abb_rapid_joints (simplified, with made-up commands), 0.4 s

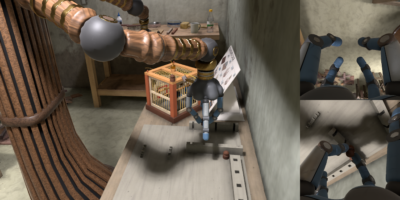R joints 44 72 -105 89 71 -75 54, 700 -224 139, 0 0 -100, 100 -7 0, 17, tips 0 -18 178, 124 0 174, 0 19 178, -121 0 175. L joints 41 64 85 52 -66 -78 38, 367 940 107, -1 0 -100, 67 -74 -1, 60, tips 0 40 179, 40 0 179, 0 -40 178, -40 0 178. Torso joints 494. Camera 583 -1123 673, -9 89 -44, 100 7 -7
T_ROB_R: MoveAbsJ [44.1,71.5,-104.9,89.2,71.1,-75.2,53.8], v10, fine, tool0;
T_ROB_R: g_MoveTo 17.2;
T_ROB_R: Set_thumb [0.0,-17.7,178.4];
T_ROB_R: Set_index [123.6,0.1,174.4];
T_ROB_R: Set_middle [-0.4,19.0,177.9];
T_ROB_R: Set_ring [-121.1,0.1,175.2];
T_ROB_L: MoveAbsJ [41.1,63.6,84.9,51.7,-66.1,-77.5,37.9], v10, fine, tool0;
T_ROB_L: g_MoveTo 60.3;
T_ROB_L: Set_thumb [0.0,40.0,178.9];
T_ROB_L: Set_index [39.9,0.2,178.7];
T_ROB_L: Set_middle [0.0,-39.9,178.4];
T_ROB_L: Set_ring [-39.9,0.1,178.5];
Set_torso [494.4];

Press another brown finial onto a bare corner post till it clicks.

T_ROB_R: MoveAbsJ [37.7,75.2,-101.2,92.9,74.1,-79.7,53.9], v300, fine, tool0;
T_ROB_R: g_MoveTo 2.4;
T_ROB_R: Set_thumb [0.0,-8.7,172.8];
T_ROB_R: Set_index [129.1,0.1,170.5];
T_ROB_R: Set_middle [0.5,6.1,170.6];
T_ROB_R: Set_ring [-120.6,0.1,175.4];
T_ROB_L: MoveAbsJ [41.0,63.6,84.9,52.0,-66.1,-77.6,37.7], v10, fine, tool0;
T_ROB_L: g_MoveTo 59.9;
T_ROB_L: Set_thumb [0.0,40.0,178.5];
T_ROB_L: Set_index [40.0,0.2,178.6];
T_ROB_L: Set_middle [0.0,-40.0,178.4];
T_ROB_L: Set_ring [-40.0,0.1,178.5];
